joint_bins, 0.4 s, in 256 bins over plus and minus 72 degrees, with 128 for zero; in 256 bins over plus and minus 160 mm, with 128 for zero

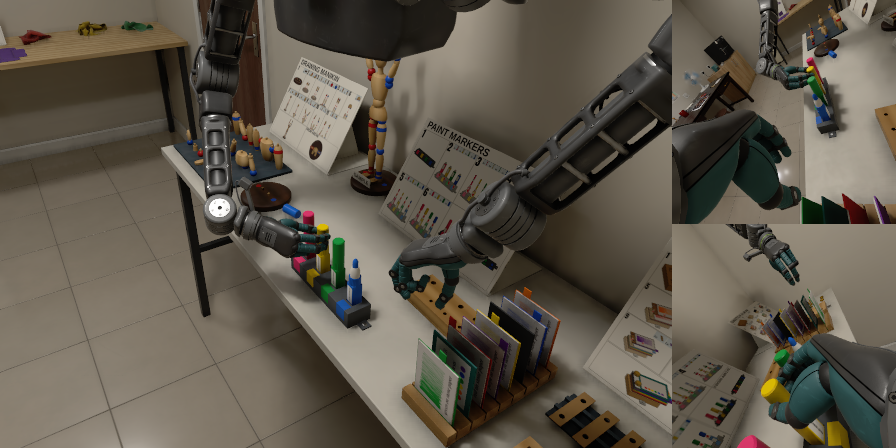R joints 3 30 -65 81 106 -65 -42, 67 -13 939, -92 23 -33, 25 97 -1, 20, tips 16 28 124, 23 62 126, 7 62 126, -11 43 56. L joints 30 102 -101 130 -46 10 66, 140 330 1032, 1 0 -100, -26 97 0, 40, tips 15 -19 125, 24 -74 126, 6 -74 125, -10 -40 66. Torso joints 631. Base. Camera 683 706 1585, -57 -62 -54, -74 67 1

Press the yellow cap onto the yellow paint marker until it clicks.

128 128 128 127 128 128 127 13 128 128 128 128 128 128 128 128 128 128 128 128 128 128 128 128 128 128 128 107 128 128 128 128 128 128 128 128 128 128 128 128 128 128 128 128
